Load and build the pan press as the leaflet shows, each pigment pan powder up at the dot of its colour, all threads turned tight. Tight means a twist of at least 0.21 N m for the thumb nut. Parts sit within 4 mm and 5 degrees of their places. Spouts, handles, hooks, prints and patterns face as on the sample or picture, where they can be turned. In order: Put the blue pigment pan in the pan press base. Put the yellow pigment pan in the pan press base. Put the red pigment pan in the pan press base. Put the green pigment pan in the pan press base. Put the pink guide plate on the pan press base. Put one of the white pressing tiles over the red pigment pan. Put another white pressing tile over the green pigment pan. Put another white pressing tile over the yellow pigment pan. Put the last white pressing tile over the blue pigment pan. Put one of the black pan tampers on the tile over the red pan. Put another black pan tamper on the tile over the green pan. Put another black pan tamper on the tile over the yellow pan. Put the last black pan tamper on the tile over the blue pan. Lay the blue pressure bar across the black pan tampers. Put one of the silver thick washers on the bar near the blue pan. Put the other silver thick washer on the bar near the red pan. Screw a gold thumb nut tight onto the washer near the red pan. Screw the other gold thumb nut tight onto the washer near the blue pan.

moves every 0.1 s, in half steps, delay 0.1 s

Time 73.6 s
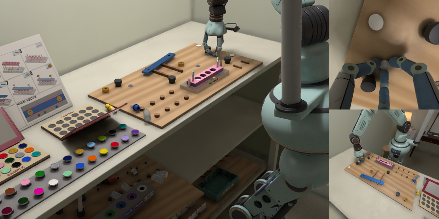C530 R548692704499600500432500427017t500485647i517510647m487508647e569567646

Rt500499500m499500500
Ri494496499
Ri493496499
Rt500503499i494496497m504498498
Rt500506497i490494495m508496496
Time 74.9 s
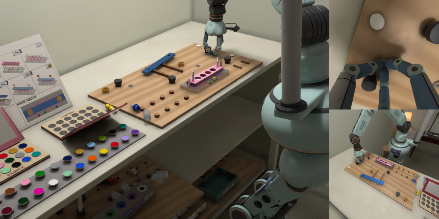C530 R547692704499600501432500427008t500488646i510506646m489506645e569566645

R484476447500512500500t500509495i488493493m513493493
R479474428500514500500t500510495i487492492m514492492
R474474411498518500500t500511494i486492491m515492491
R471476404498520500500t500512494i485491490m516491490
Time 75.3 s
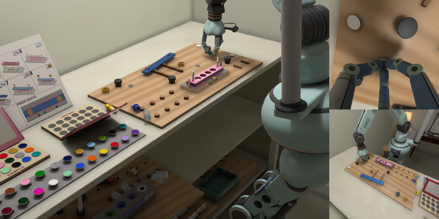C530 R544688693499600501426500432008t500488646i510506646m490506646e567559639

R469478400498520500500t500513493i484491489m516491489
R472480398498520500500t500514493i483490489m517490489
R470482398500520500500t500514492i482490488m518490488
R470484398500520500500
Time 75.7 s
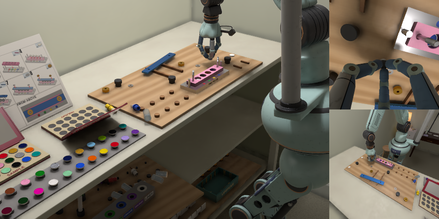C530 R538683672499600501417500444008t500488646i510506646m490506646e565549627

R470488398498522500500
R471490400498520500500
R472494408498518500500
R478500424498516500500
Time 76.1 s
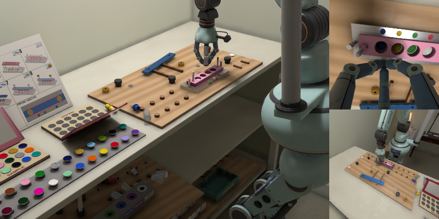C530 R531680647500600501409500459008t500488646i510506646m490506646e562542613

R484506447498512502500
R491510470498508502500
R494506487
R499502496500500500500
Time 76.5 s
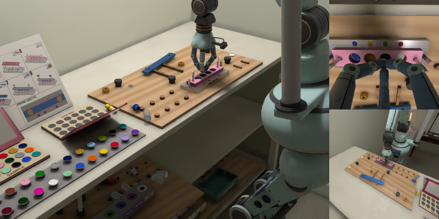C530 R528681637499600501406500467008t500488646i510506646m490506646e561541610

hold
hold
R500508498
R503514496498500500500
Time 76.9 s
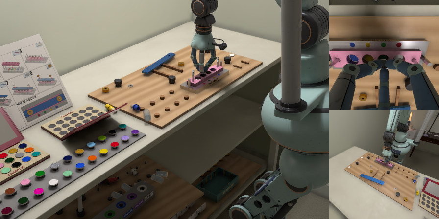C530 R528681637499600501406500466008t500488646i510506646m490506646e560541610

R502514498
R500512500
hold
R500502500
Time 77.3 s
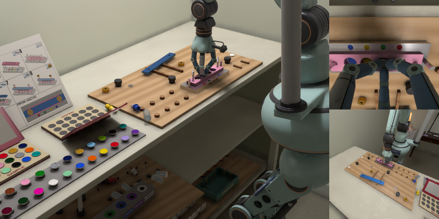C530 R529684636500600500406500466008t500488646i510506646m490506646e559543611

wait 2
Rt500512493i484491489m516491489
Rt500505497i492496495m507496495
Rt500496500i502502500m497501500
Rt500493501i506504501m494504501
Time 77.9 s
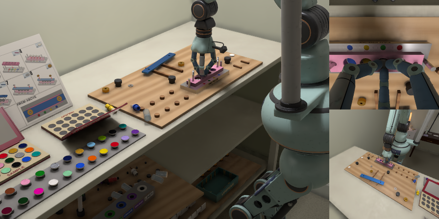C530 R529684636500600500406500466008t500487646i510506645m490506645e559543611

Rt500492501i507505501m493505501
Rt500495501m495504501
Ri503501501m498501501
hold
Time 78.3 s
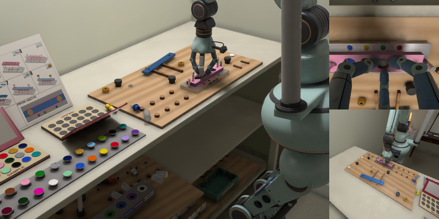C530 R529684636500600500406500466023t500480647i517510647m483510647e559543611

Rt500501500
Ri499500500
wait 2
R502482502t500498500i502501500m498501499
R507462509i502501500m497501499
R518446527m498501500
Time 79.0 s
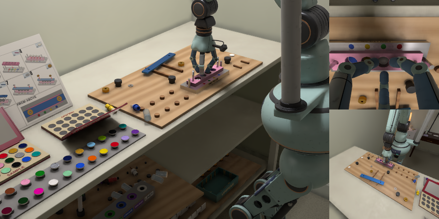C530 R529680637500600500406500467025t500480646i518510647m482510646e562540610

R529444547500502500500
R542450569
R551464585
R556480594
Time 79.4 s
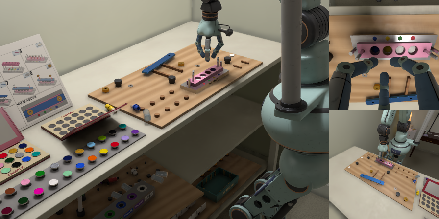C530 R537669651499600500405499467027t500479646i519511647m481511647e570537610

R559490599500502500500
R559500599
R558506596502502498500
R558514596
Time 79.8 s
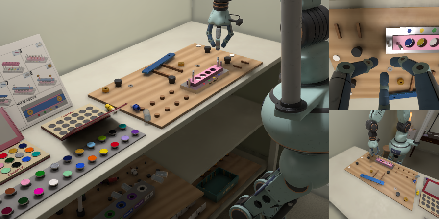C530 R550669672499600500405499469027t500479646i519511647m481511647e574540620

R556520594
R556526594500502500500
R554532592
R548538579
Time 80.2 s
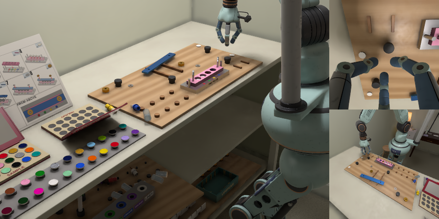C530 R562674693499600499405499469027t500479646i519511647m481511647e578549634

R537540563502502498500
R522534538
R509524518
R501512506
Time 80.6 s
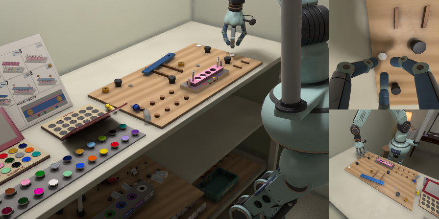C530 R567681702499600500405499470027t500479646i519511647m481511647e579556642

hold
hold
R500500498
R500504500
R500518502
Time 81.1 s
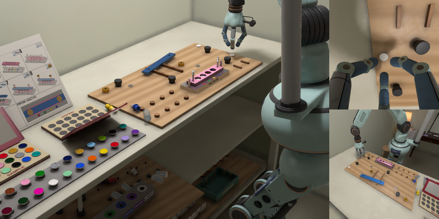C530 R567682702500600500405500470027t500479646i519511647m481511647e579557642

R497534504
R497540504
R500538502502500500500
R500528500
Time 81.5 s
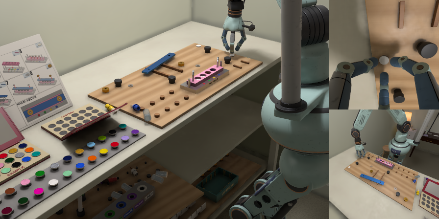C530 R567688703500600500405500470027t500479646i519511647m481511647e578560645

R500518498
R500508500
hold
hold
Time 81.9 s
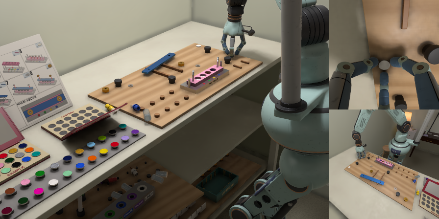C530 R567692703499600501404500470027t500479646i519511647m481511647e578563647

Rt500505500i496498500m505497500
hold
Rt500505500i495497500
Rt500505500i495497500m505497500
Rt500505500i494497499m505497500
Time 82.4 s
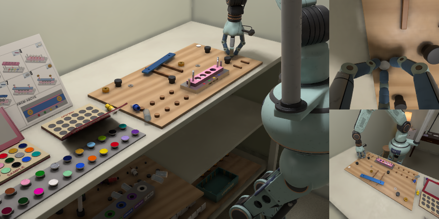C530 R567692703499600501404500470018t500485647i517510647m486508647e578563647

Rt500505500i494496499m505497500
Rt500499500i493496499m501499499
Rt500504498i494497497m505496497
Rt500506497i492495495m508495495
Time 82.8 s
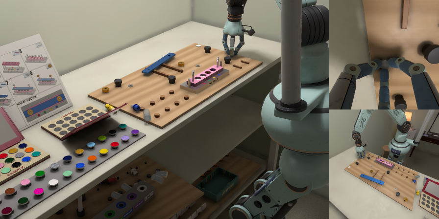C530 R567692703499600501404500470014t500486647i515508648m488507647e578563647

Rt500507497
Ri492496496
Ri493496497m507496497
Rt500504498i492496496m508495496
Rt500505497i491495495m510495495
Rt500506497i489494495m511494494
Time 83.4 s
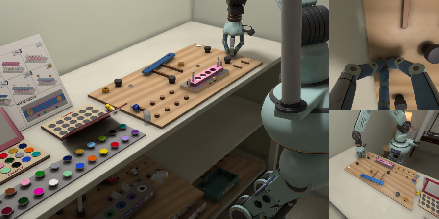C530 R567692703499600501404500470008t500490645i513507646m490505646e578562647

R499498496
R494482489t500508496i487493493m513493493
R486464473500498500500t500510495i487492492m513493492
R477452456i485491491m514492491
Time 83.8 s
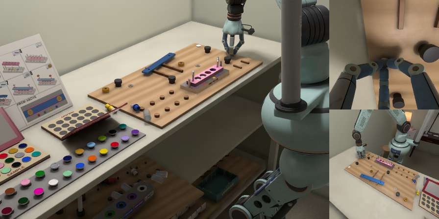C530 R566688700499600501405500470008t500489646i513507646m491505646e578559644

R467450440t500512494i484491490
R459450429498498500500i483490490m515491490
R454454420t500513493i482490489m517491489
R455460416t500514492i481489488m518490488
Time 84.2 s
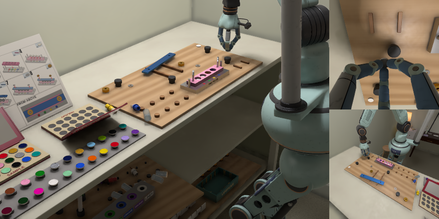C530 R559678687499600501405500469008t500489646i512507646m491505646e576550634

R453464416
R451468413500498500500
R451474413
R451482411498498500500
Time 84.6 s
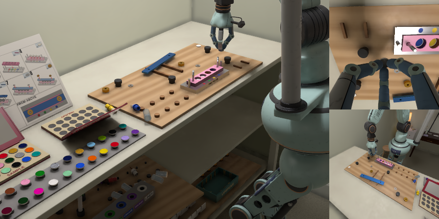C530 R547670666500600502405500468008t500489646i512507646m491505646e573539617

R449496411
R449510413
R455528426498498502500
R466546444
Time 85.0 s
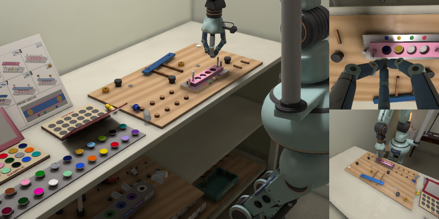C530 R537672648500600501406500467008t500489646i512507646m491505646e569537610

R481550467
R492540485
R497524495
hold
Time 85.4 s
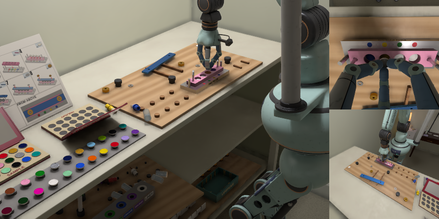C530 R535680643500600500406500467008t500489646i512507646m491505646e564540612

R500502500
hold
hold
R500506500
R498512500
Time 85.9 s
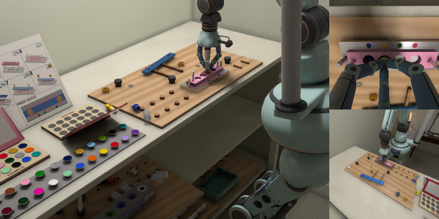C530 R534681643499600500406499467008t500489646i512507646m491505646e563541613

R498514502
R500512502
hold
R500502500
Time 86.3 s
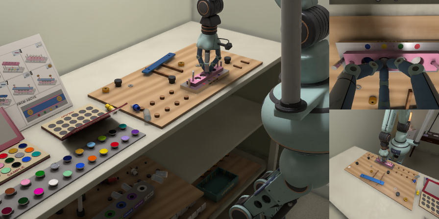C530 R534684643499600500406499467008t500489646i512507646m491505646e562543615

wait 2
Rt500513493i483490489m516491489
Rt500505497i491495494m507496495
Rt500495500i501500499m496502500
Rt500492501i504502500m492505501
Rt500491501i505503501m491506501
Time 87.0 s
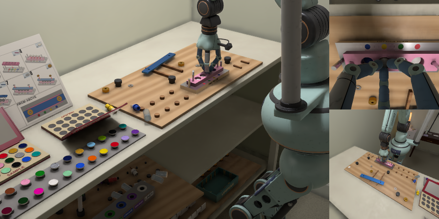C530 R534684643499600500406499467008t500488646i512507646m491504645e562543615

Rt500495500
Rt500499500m497502501
hold
hold
